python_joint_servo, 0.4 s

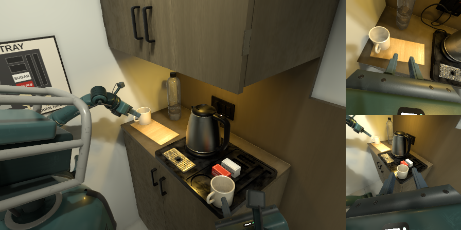R joints 87 89 -56 129 125 -44 -33, 394 -202 239, 55 77 -33, 83 -46 30, 46. L joints 128 98 -101 122 -105 76 32, 432 459 146, 72 11 -68, 14 -99 -1, 29. Torso joints 248. Base. Camera 125 -399 629, 45 75 -49, 84 -53 -5
right.servo_j([1.514, 1.558, -0.981, 2.254, 2.179, -0.765, -0.570])
right.gripper.move(0.046)
left.servo_j([2.238, 1.714, -1.761, 2.125, -1.835, 1.325, 0.556])
left.gripper.move(0.029)
torso.move(0.248)
base.move(0.000, 0.000, 0.000)

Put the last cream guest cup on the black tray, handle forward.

right.servo_j([1.513, 1.559, -0.981, 2.255, 2.178, -0.765, -0.571])
left.servo_j([2.218, 1.843, -1.779, 1.991, -1.810, 1.241, 0.311])
